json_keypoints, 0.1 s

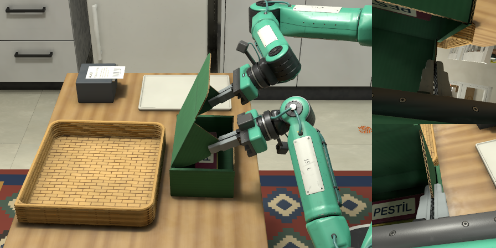R 607 -46 141, 83 -5 -55, -6 -100 -1, 3. L 615 159 143, 91 0 -42, -1 100 -2, 3. Base. Camera 674 1293 999, 0 -82 -57, -100 0 -1
{"right": {"points": [507.0, -40.6, 207.6, 607.5, -35.1, 141.3, 606.1, -57.6, 141.1]}, "left": {"points": [505.9, 158.4, 193.2, 614.9, 170.1, 143.0, 615.2, 147.3, 143.6]}, "base": [0.0, 0.0, 0.000]}

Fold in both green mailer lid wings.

{"right": {"points": [497.2, -39.8, 189.5, 602.5, -33.0, 131.2, 601.2, -57.2, 131.0]}, "left": {"points": [497.2, 158.8, 174.9, 609.9, 170.5, 133.6, 610.0, 146.0, 134.1]}, "base": [0.1, -0.1, 0.000]}
